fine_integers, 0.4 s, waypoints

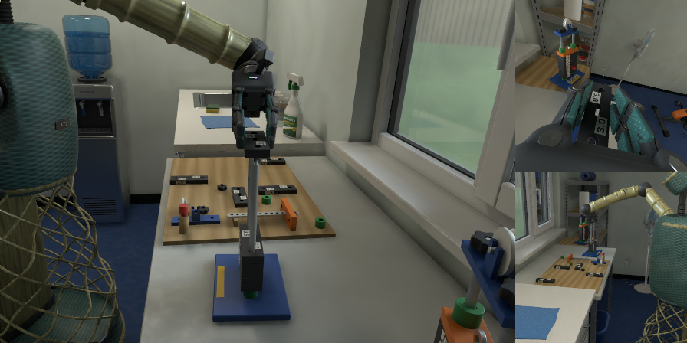R 901 -344 326, 30 -84 -45, -94 -33 -1, 40. Base. Camera 1065 -971 494, -23 91 -35, 97 26 4
90124,-34374,32633,18410,-13147,11415,3969,0,0,0

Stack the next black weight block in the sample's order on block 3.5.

90084,-34348,21266,18416,-13074,11345,2779,3,0,0
